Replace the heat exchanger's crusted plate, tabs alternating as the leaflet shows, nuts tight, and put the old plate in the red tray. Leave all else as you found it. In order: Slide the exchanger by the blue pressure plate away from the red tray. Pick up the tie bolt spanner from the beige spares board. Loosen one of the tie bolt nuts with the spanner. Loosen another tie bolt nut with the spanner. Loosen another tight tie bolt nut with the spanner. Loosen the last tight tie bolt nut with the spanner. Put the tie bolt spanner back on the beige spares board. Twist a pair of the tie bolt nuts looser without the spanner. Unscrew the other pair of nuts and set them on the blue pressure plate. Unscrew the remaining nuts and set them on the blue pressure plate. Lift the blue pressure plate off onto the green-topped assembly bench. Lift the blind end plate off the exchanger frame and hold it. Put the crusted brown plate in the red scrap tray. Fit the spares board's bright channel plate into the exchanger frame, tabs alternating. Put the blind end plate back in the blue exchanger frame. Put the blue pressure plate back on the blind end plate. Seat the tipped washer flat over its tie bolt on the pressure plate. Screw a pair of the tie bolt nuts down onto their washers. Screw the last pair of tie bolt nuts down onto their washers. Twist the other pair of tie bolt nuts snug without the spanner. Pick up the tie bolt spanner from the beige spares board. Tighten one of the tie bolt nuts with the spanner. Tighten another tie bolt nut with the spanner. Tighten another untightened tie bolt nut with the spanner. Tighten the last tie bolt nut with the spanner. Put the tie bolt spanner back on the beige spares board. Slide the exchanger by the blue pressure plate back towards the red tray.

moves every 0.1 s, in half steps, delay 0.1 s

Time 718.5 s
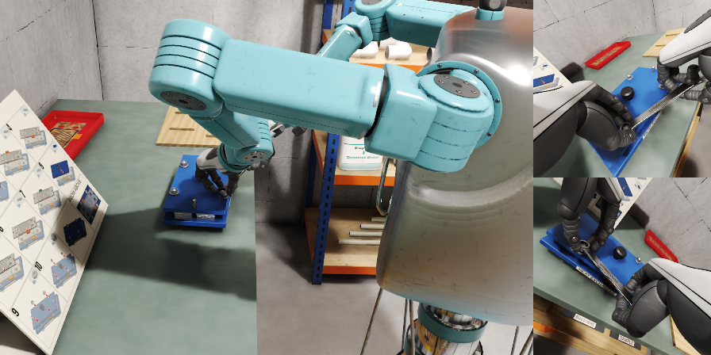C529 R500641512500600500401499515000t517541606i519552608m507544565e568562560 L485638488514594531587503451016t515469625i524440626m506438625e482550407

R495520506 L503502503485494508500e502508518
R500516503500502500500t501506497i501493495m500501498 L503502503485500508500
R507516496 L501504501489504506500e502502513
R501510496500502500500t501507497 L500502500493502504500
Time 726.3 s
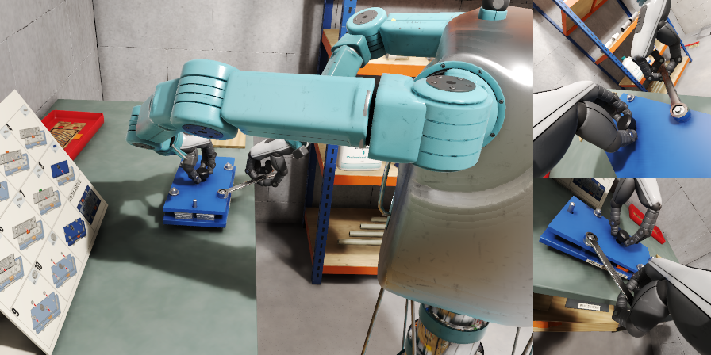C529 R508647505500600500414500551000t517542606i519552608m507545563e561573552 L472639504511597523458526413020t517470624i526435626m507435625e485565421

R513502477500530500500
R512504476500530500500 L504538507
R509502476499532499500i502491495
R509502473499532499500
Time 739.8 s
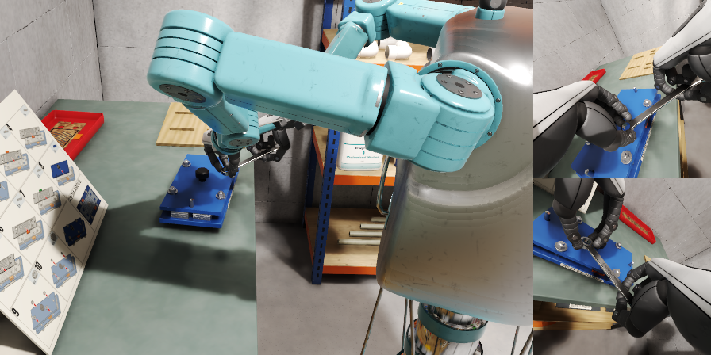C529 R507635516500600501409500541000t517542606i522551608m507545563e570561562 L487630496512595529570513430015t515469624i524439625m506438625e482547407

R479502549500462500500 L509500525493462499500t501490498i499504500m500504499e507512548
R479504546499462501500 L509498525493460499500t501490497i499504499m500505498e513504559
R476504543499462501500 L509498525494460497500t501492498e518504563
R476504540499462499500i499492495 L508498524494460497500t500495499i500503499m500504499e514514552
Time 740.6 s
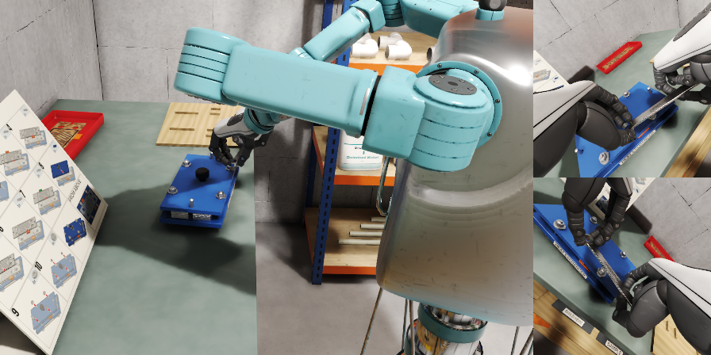C529 R498637533501600500401501487000t517542606i521551608m507545563e577553566 L491630506501597523597505477014t515468624i524440625m507438625e487556427

R470500529500462500500e486504492 L508500524496462496500t500499500i500499500
R475502521499470501500i499494496e490520496 L506500520496470496500m500501500
R486500509e496514499 L503500511499484499500
R497500500501494501500e501508501
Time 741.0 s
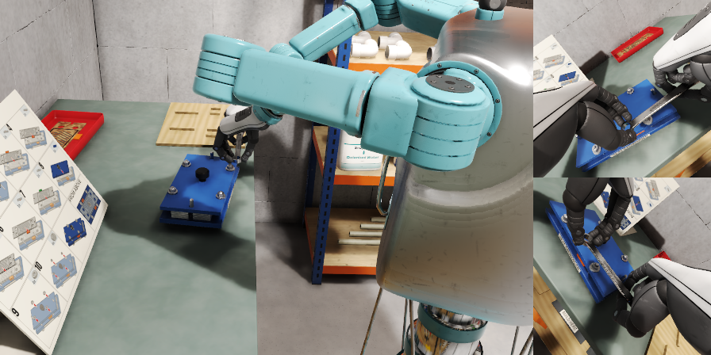C529 R493637538500600500405500468000t516542606i519551608m507545563e575555565 L492630510499598521600502497016t515469624i524439625m507438625e492559435

Ri502493495e501502501 Lt500499500i500501500
hold
hold
B503496500
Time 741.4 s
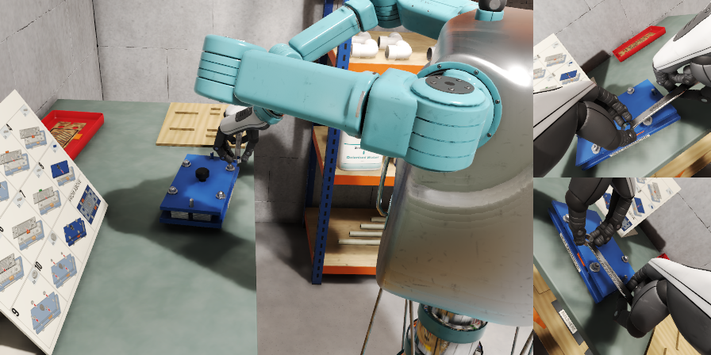C529 R493637538500600500406500467000t516542606i519551608m507545563e576555565 L492630510499598521600502497016t515469625i524439625m507438626e492559435

B507488501
L500500503 B513478502
L502500504499500499500 B519469502
L502500504 B524462502
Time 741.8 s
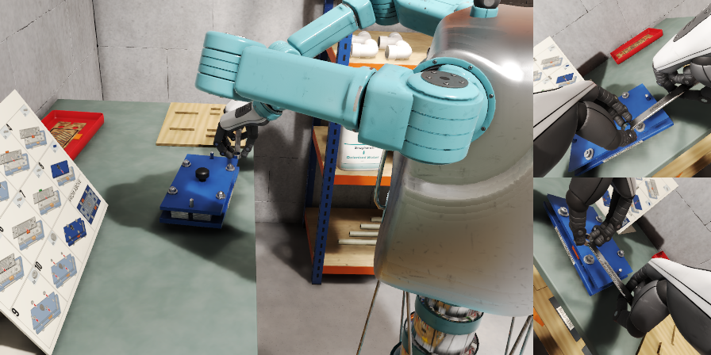C529 R492637547500600501406500467000t517542606i519551608m507545563e575555575 L491630519499598521600502498016t515469625i524439625m507438626e491559445

B528455503
B531450503
B534446503
B535444503
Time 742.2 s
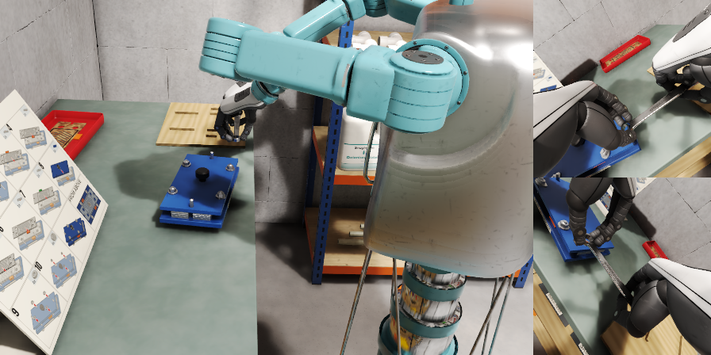C529 R490637571500600501406500466000t516542606i519551608m507545563e572555600 L489630543499598521600501499016t515469625i524439625m507438626e490559469

B535443504
R500500500 B534444504
B533447503
B531451503
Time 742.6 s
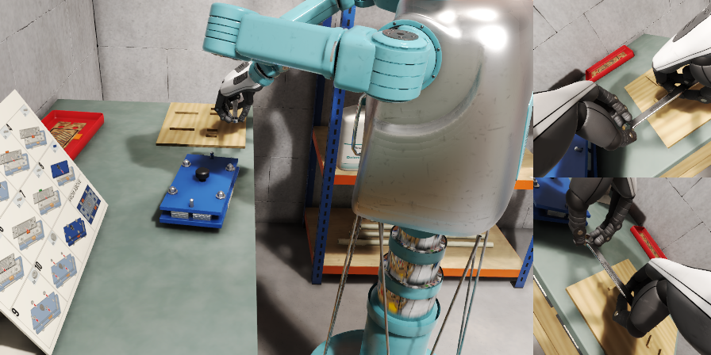C529 R487637599500600500406500465000t516542606i519551608m507545563e569555628 L487630571499598521600501500016t515469625i524439625m507438626e488559496

L499500499 B527457503
B523464502
B518471502
B513479501
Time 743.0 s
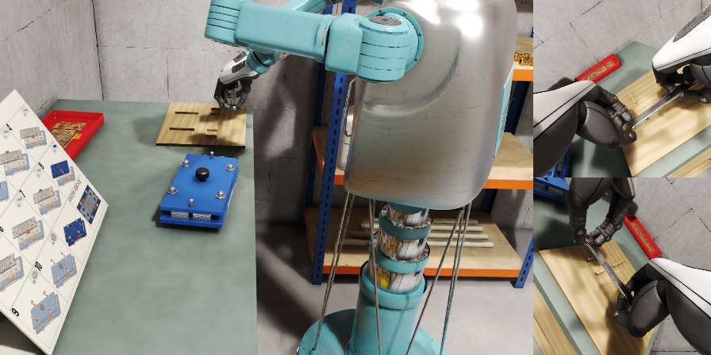C529 R485637618500600500407500464000t516542606i519551608m507545563e567555648 L485630590499598521600501500016t515469625i524439625m507438626e487559515

B507489501
hold
hold
hold
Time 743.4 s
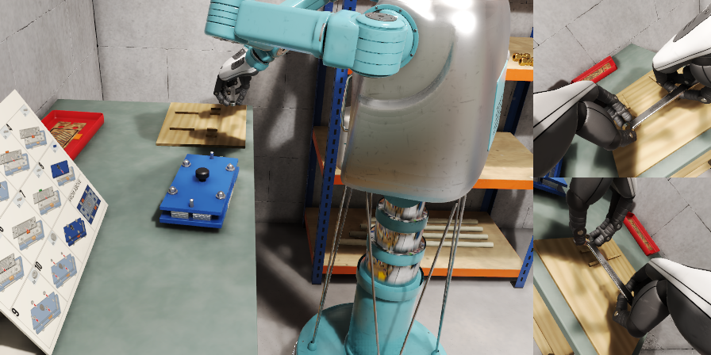C529 R484637620500600500407500464000t517542606i519551608m507545563e566555651 L484630592499598521600501501016t515469625i524439625m507438626e487559518

hold
hold
hold
hold
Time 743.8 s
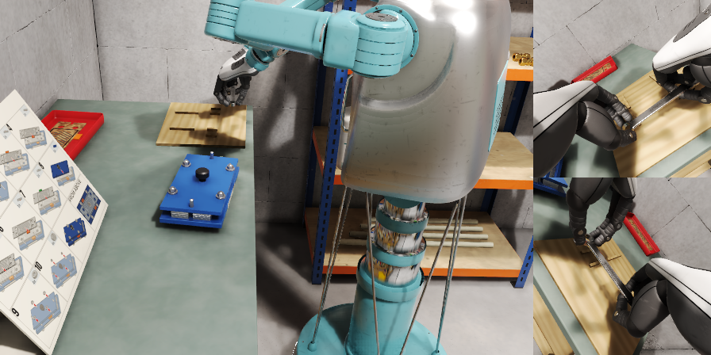C529 R484637620500600500407500464000t516542606i519551608m507545563e566555651 L484630592499598521600501501016t515469625i524439625m507438626e487559518

R501524499500498500500 L501518499494502500500
R503546497 L504536498489502500500
R503560497500496500500 L503544500483502501500
R500556497500496500500 L502538504482500499500
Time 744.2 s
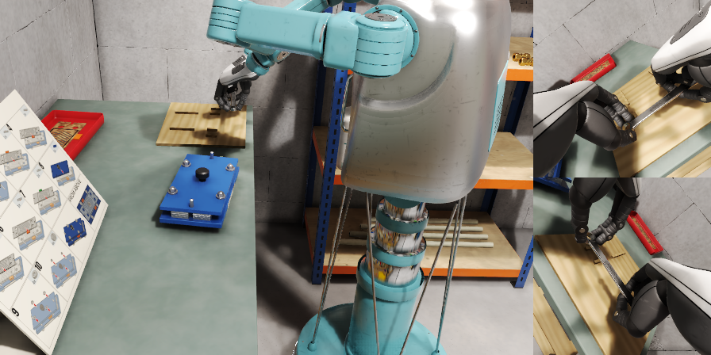C529 R484645620500600501407500463000t517542606i519551608m507545563e565560650 L485636592499599514600501499016t515469625i524439625m507438626e488562521

R494552497500494500500 L500526506486500498500e513530518
R490546496500492500500 L499518504491500497500e507530507
R493534496 L499510501e501524499
R497518500 L499506501e501516499
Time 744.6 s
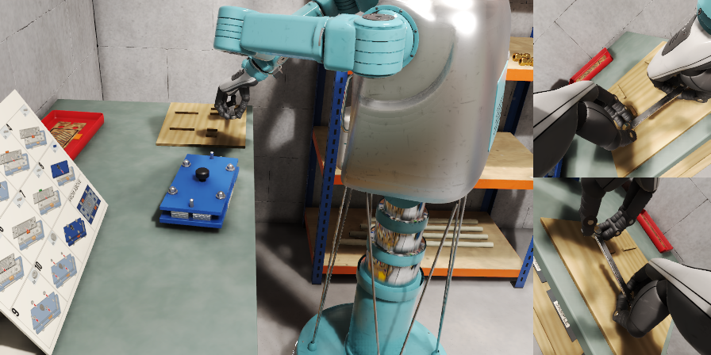C529 R483654619500600500409500458000t517542606i519551608m507545563e563568648 L485640592500600507600500499015t515469625i524439625m507438626e490567523

R500506500 Le500510497
hold
hold
hold
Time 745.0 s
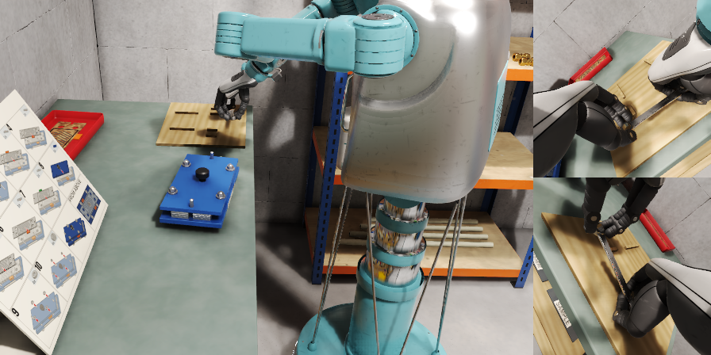C529 R483655619500600500409500459000t517542606i519551608m507545563e563569648 L484641593500600507600500500015t515469625i524439625m507438626e490569523

hold
hold
hold
R500498500
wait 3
Rt502505497i501495496
Rt501497501i499504499m500499504
Rt501488501i499514500m500497507
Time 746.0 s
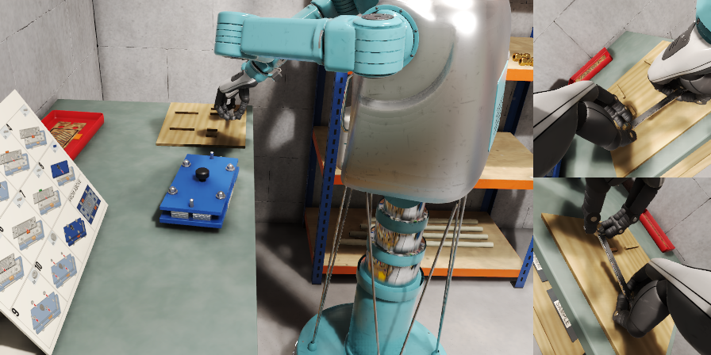C529 R483655619500600500409500459000t516542606i519551608m507545563e563569648 L484641593500600507600500499015t515469625i524439625m507438626e490569523

Rt500485502i498517500m500499506
Rt500486502i498514500m500500504
Ri499509499m500501505
Rt500497499i499505499
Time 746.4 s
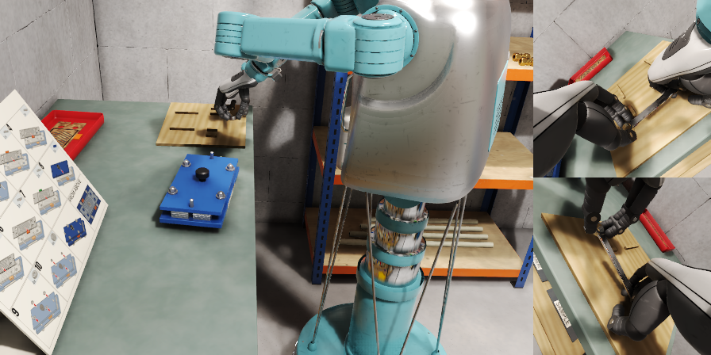C529 R483655619500600500409500459013t517527608i517568608m507543570e563569648 L484641593500600507600500500015t515469625i524439625m507438625e490569523

hold
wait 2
Ri500499500
hold
Ri500498500
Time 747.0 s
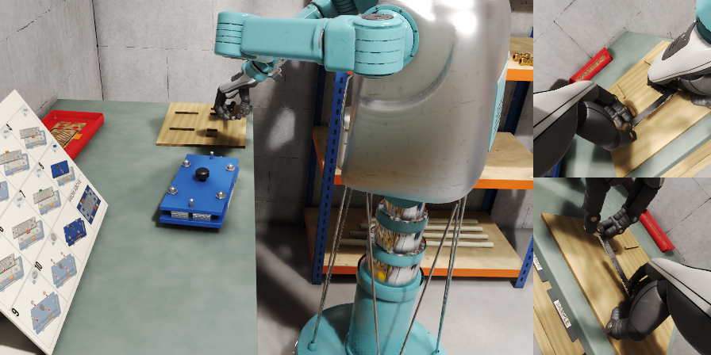C529 R483655619500600500409500459017t517525606i517571607m507544574e563569648 L484641593500600507600500499015t515469625i524439625m507438625e490569523

L500502500
R499500501i500498501 L500514500e501520496
R500500503 L500526500e503536494
R500500503i500498500 L501528499
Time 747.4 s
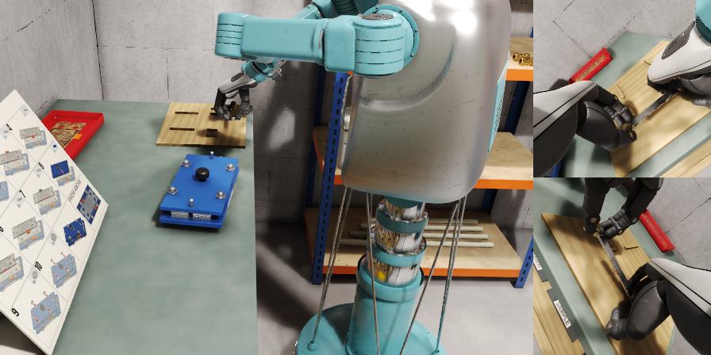C529 R483655619500600500409500459016t517525606i517570608m507544574e563569648 L485642593500600507600500499015t515469625i524439625m507438625e491572522

R500496506500498500500 L501524499501500499500
R500490506 L500520497508500500500
R502484507 L500522494514500500500
R499470513 L500520494513500501500
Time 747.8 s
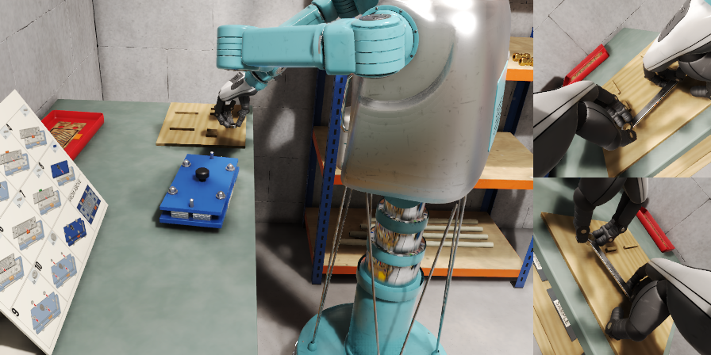C529 R483654620500600500409500458015t517526606i517568608m507543574e564569648 L485647593500599511600500499015t515469625i524439625m507438625e490576520

R498456520m499500501 L501516496507500501500
R499448524e516472512 L500512500497500500500
R499444527e516470512 L500510503487500499500i500499500m500499500
R501448525 L500506503486500500500
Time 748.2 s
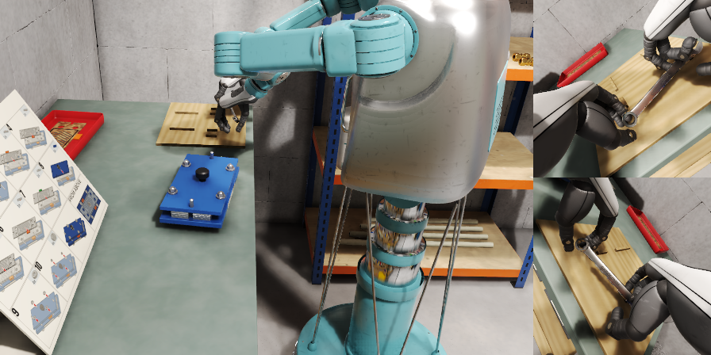C529 R483645625500600501409500458015t517526606i517568608m506543574e567564651 L484650592500599513600500499014t515468625i524439625m507439625e491577521

R501458523 L501506501489500500500e512510517
R499474513 L499504501493500502500i500499500
L500502500497500500500
L500502500m499499500
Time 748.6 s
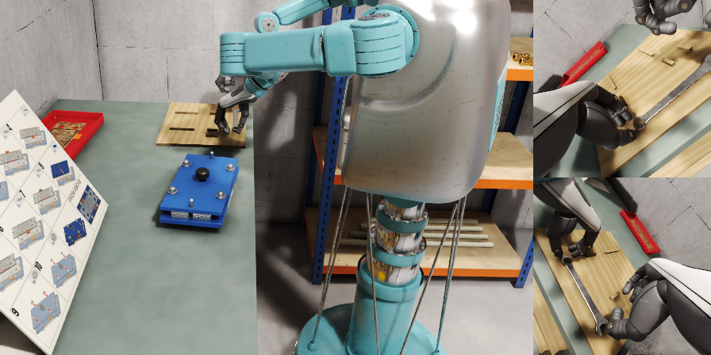C529 R483637628500600500409500458015t517526606i517568608m506543574e569561652 L485651592500600505600500499015t515468624i524438625m507439625e493578523

hold
Lt500501500m499499501
hold
L500500500t500504500i500497500m500496501
L500490497t500509500i500492500m500489501
L500476494t500513500i500486500m500481500
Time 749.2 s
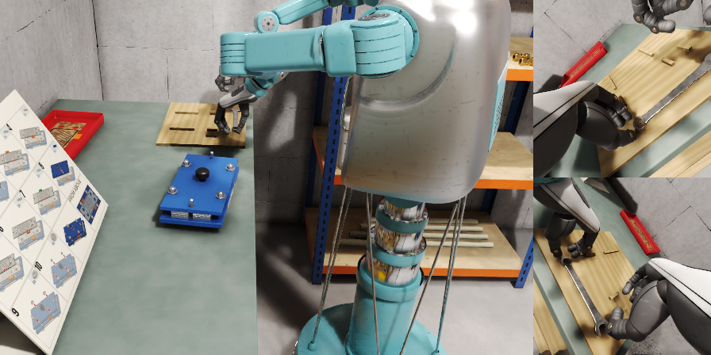C529 R483637628500600500409500458015t517526606i517568608m506543574e568561652 L485651592500600505600500499018t515470624i524437625m506437625e492578522

L500456492t500512500i500487500m500486499
L500442486i500492500m501493499
L498436473m501500500
L494436459499502499500
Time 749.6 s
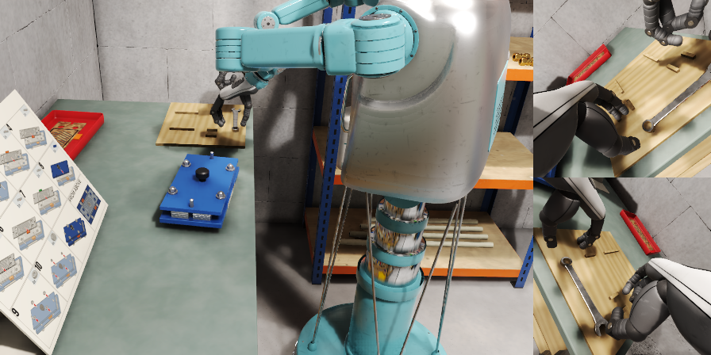C529 R483637628500600500409500458015t517526606i517568608m506543574e568561652 L485642590500600506600500499045t515483624i524423625m506421625e488573518

L491442442e466458449
L489448427497502500500
L487456414496502499500
L487462406497504497500
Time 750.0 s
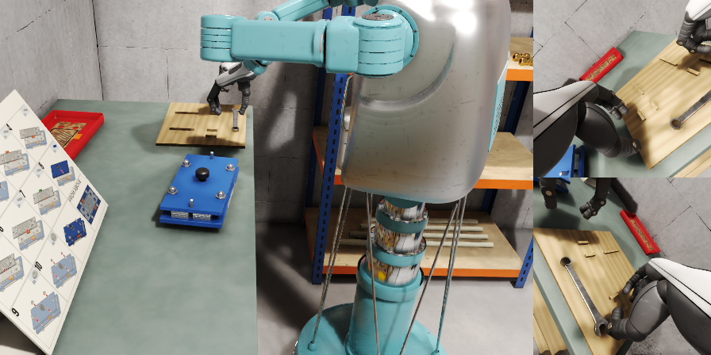C529 R483637628500600500409500458015t517526606i517568608m506543574e569561652 L483630577500600505600500498045t515483624i524423625m507422625e481565505

L486470399e473472400
L485478393497504497500e481476397
L485482390e488478390
L485488387496504499500e496484384
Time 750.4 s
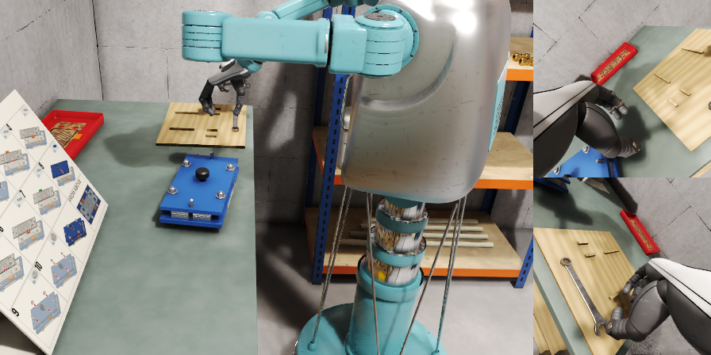C529 R483637628500600500409500458015t517526606i517568608m506543574e568561652 L480624555502600504600499495045t515483624i524423625m507423625e477560483

L484492389e506484382
L484496389496502499500
L484500392497502497500
L485506396497504497500
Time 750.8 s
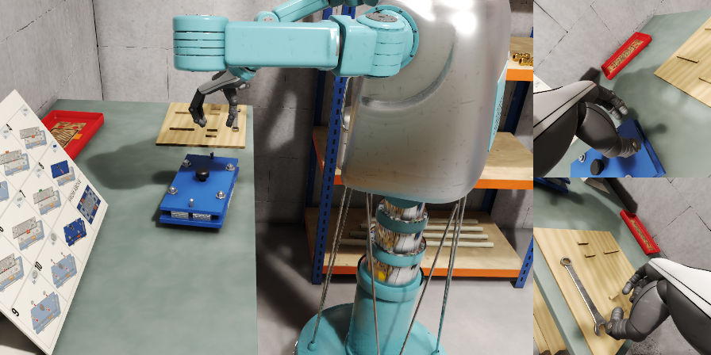C529 R483637628500600500409500458015t517526606i517568608m506543574e569561652 L477622532502600502600498493045t515483624i524423625m507423625e480558458

L486510401
L487514406497502500500
L489522415497502500500
L491526431499502499500
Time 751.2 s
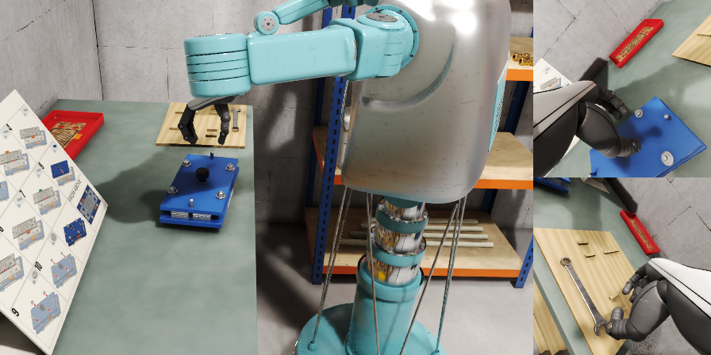C529 R483637628500600500409500458015t517526606i517568608m506543574e569561652 L474625512503600500600497491045t515483624i524423625m507423625e491560436

L494520456499502499500
hold
hold
hold
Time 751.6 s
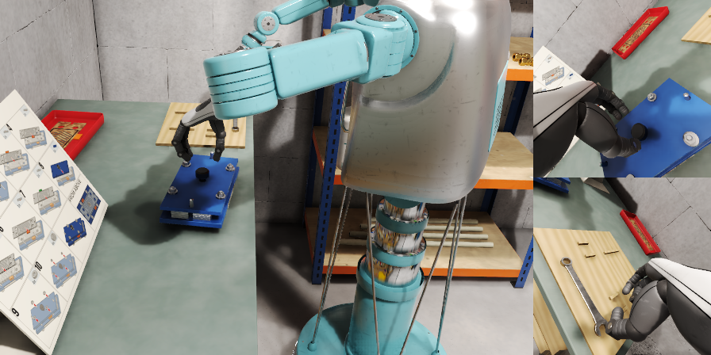C529 R483637628500600500409500458015t517526606i517568608m506543574e569561652 L473628504504600500599496490045t515483624i524423625m507423625e496561430

hold
L499520499t500497500i500501500m500501500e496500504
L500538497t501491499i500504500m500504499e495508509
L500542497t500497500i500501500m500501500e493508510
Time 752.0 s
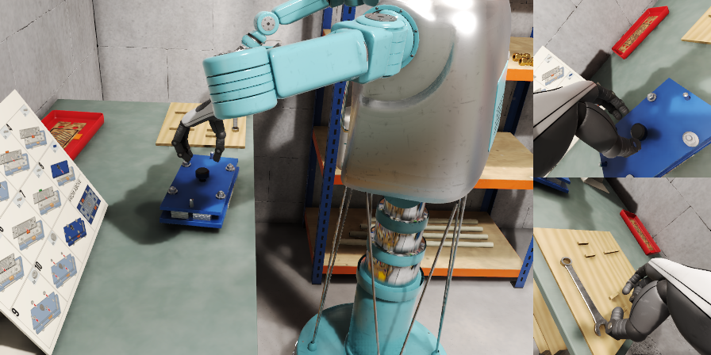C529 R483637628500600500409500458015t517526606i517568608m506543574e568561652 L473630504504600500599496490044t515482624i524423625m507423625e495562431

L500536500t500491498i500504499m499505499e493508507
L500526500t499503500i500501500m500501500e496508504
L501518501i500500501
L500508500t500505501i500499501m500499501
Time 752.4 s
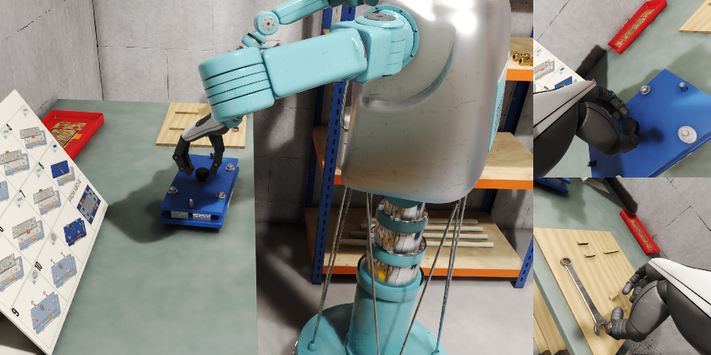C529 R483637628500600500409500458015t517526606i517568608m506543574e568561652 L473637504504600500599496490035t515477624i524427625m506427625e494563432

hold
hold
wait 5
Lt500495500i500506500m500506500
hold
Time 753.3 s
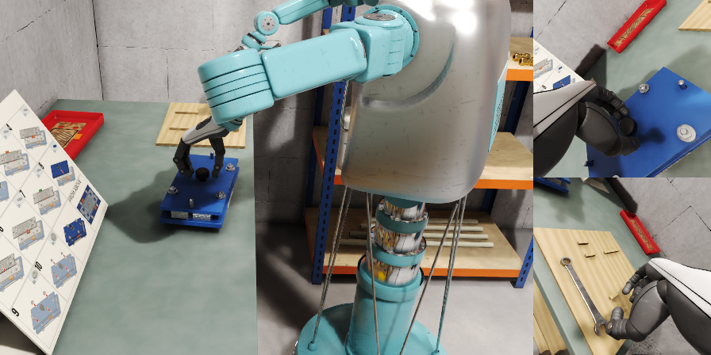C529 R483637628500600500409500458015t517526606i517568608m506543574e568561652 L473638504504600500599496490038t515480624i524427626m506427626e494563432

Lt500495500i500507500m500506500
Lt500496500i500507500m500506500
Lt500496500i500507500m500506500
Lt500496500i500502499m500506499
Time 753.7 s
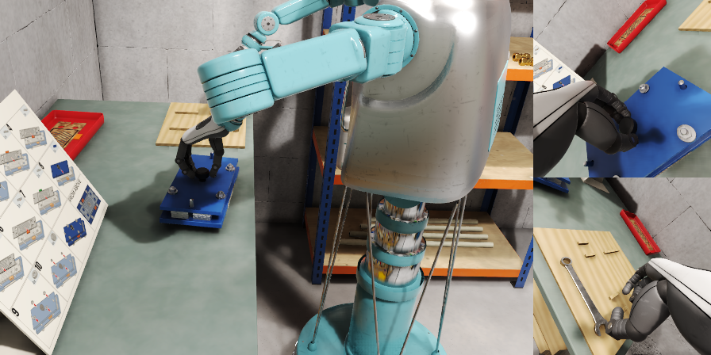C529 R483637628500600500409500458015t517526606i517568608m506543574e568561652 L473638504503600500599497490026t515475624i524434626m506434626e494563432

Lt500494498i499506498m500504498
L501500499t502478493i498513495m500510495
Lt503471490i498517495m499513494
hold
Lm499513495
Lt503473490
Li496516494
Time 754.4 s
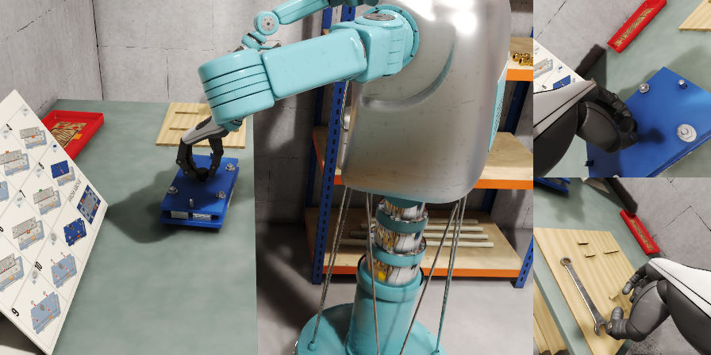C529 R483637628500600500409500458015t517526606i517568608m506543574e568561652 L473638504503600500599497490021t515472624i524435626m506436625e494563432

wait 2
L494500500500498500500t503471489i497518494m500513494
L489498500500496500500t504468486i497520493m500515493
L483498501500494500500t505464483i497521492m500516492
L475498501500492500500t505461482i496521492m500516492
L469496501500492503500t506459481i496519492m499514493
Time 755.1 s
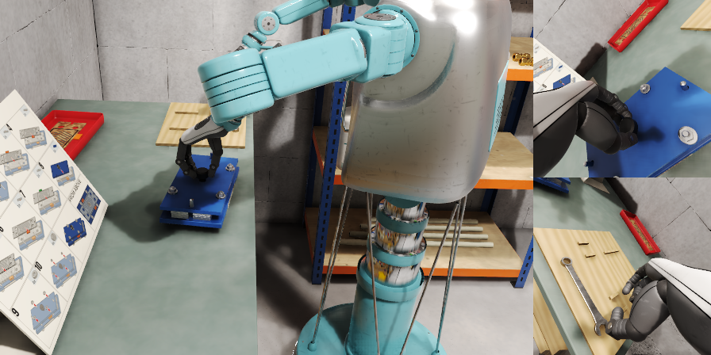C529 R483637628500600500409500458015t517526606i517568608m506543574e568561652 L472638504505600500600495492021t515475624i525439625m506439624e493563433

L463496501500492503500t506458482i496516494m499512495
R497502500 L458496501502492504500t506457482i496516493m499513493
L460496501502492504500
L466496501500492503500
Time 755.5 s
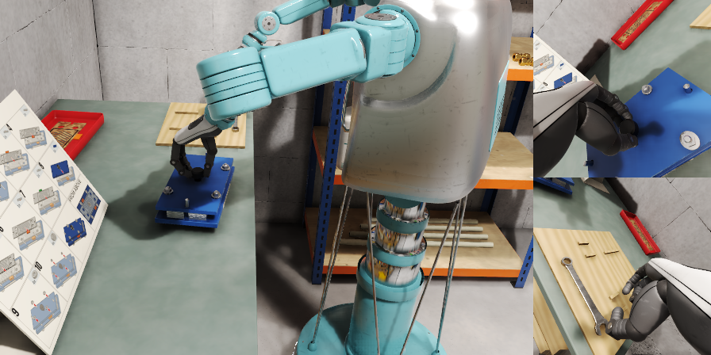C529 R483637628500600500409500458015t517526606i517568608m506543574e568561652 L468638504505600500600495497021t514477624i524440625m506441624e492563434

L468496502500492503500
L466496501
L468496502500494506500
hold
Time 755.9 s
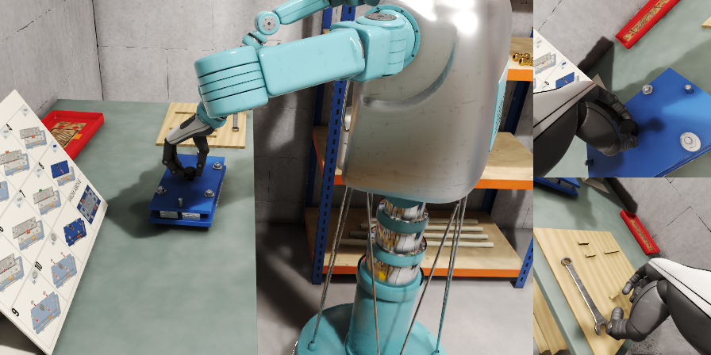C529 R483637628500600500409500458015t517526606i517568608m506543574e569561652 L464638504505600500600495501021t513477625i523440625m507441624e491563436

hold
hold
hold
hold
hold
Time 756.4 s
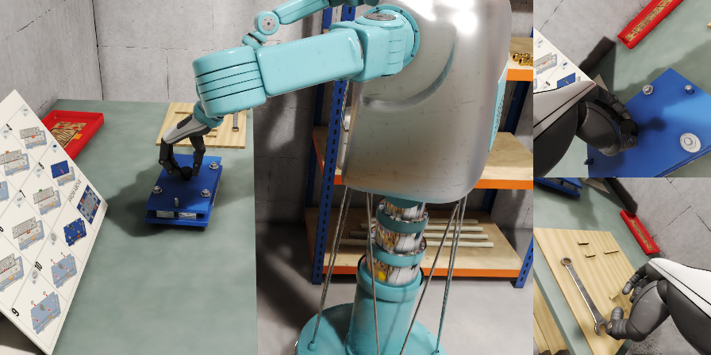C529 R483637628500600500409500458015t517526606i517568608m506543574e569561652 L463638504504600500600496502021t513477624i523440625m507441624e491563436

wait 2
L494496500t503477494i499509497m499507497
L500496500t500501500i500501500m500501500
L504498498i500499500m500499500
L507498498500500500500t500502500i499499500m500499500
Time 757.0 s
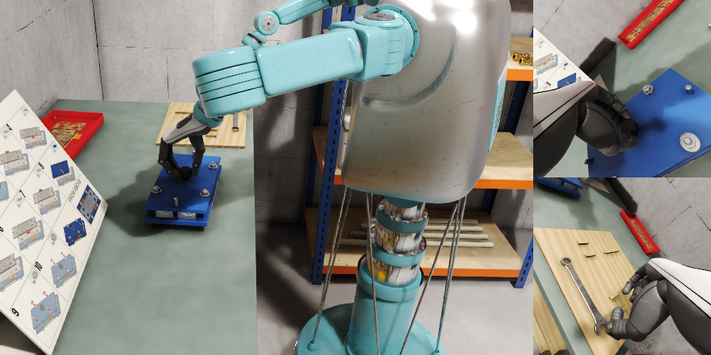C529 R483637628500600500409500458015t517526606i517568608m506543574e568561652 L463638504503600500600497503024t513478625i524439625m507439625e491563436

L508498500t500502499i499499499m500498499
L506496500t500503500i499499499m500499499
L503488500t501505500i500492499m500491499
L503476500t501508500i500485499m500484500
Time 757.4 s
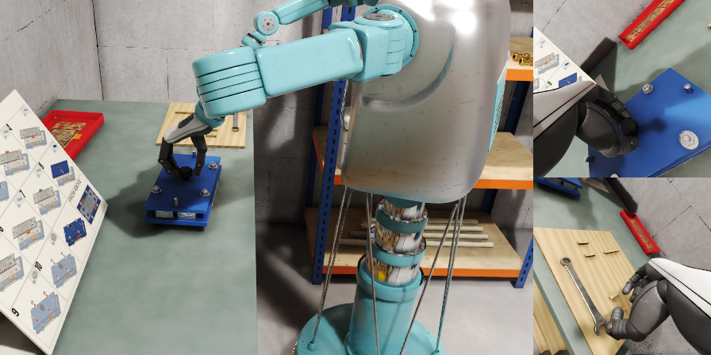C529 R483637628500600500409500458015t517526606i517568608m506543574e569561652 L464637504504600500600496503030t513480624i523434625m507436624e492563435

L501456501t501506500i500483500m499482500
L500438500t501503500i500491501m499491501
L500422500i500498501e509472487
L500412500e508466491
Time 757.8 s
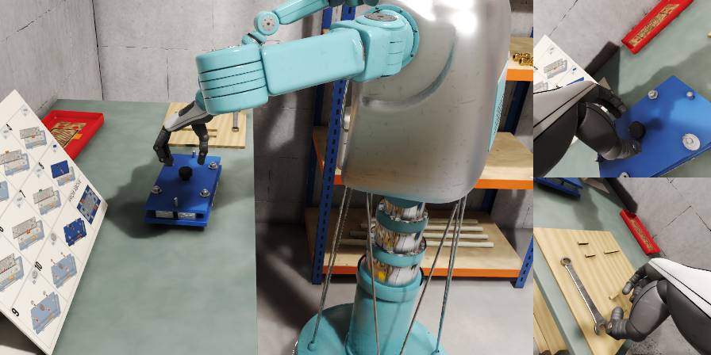C529 R483637628500600500409500458015t517526606i517568608m506543574e569561652 L464627504504600500600496502052t514486624i523419625m506419625e493559433

L500414500m500501500
L500426500
L500448500
L500468500
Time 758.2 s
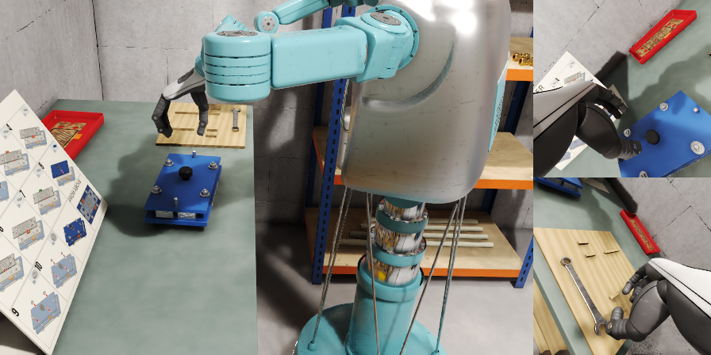C529 R483637628500600500409500458015t517526606i517568608m506543574e569561652 L464610504503600500600497502051t515486624i523420626m506420625e495554431

L500484500
hold
hold
hold
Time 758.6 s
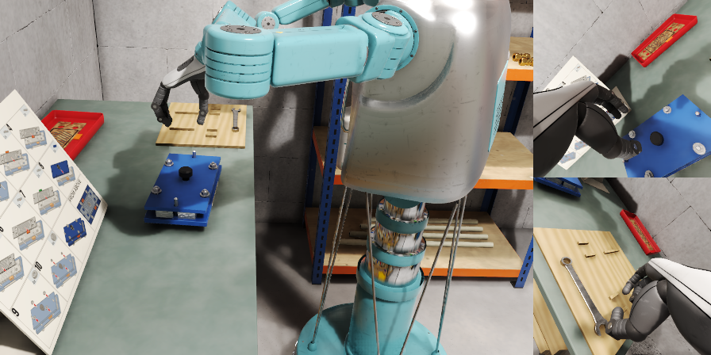C529 R483637628500600500409500458015t517526606i517568608m506543574e569561652 L464607504504600500600496502051t515486624i523420626m506420625e495554431

hold
hold
hold
hold
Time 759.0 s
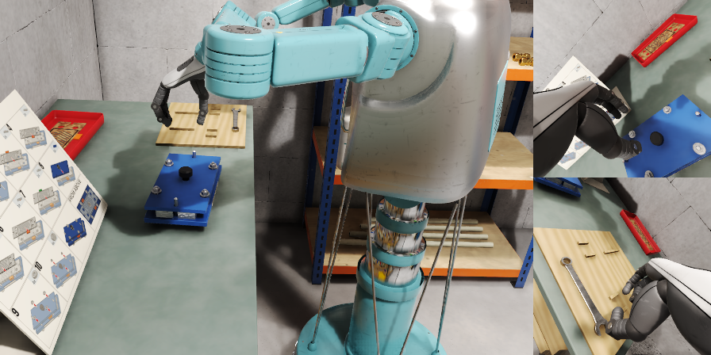C529 R483637628500600500409500458015t517526606i517568608m506543574e569561652 L464607504504600500600496502051t515486624i523420626m506420625e495554431

hold
hold
hold
hold
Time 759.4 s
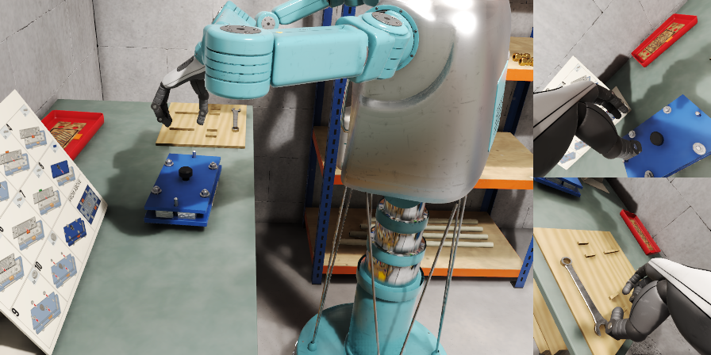C529 R483637628500600500409500458015t517526606i517568608m506543574e569561652 L464608504504600500600496502051t515486624i523420626m506420625e495554431

done
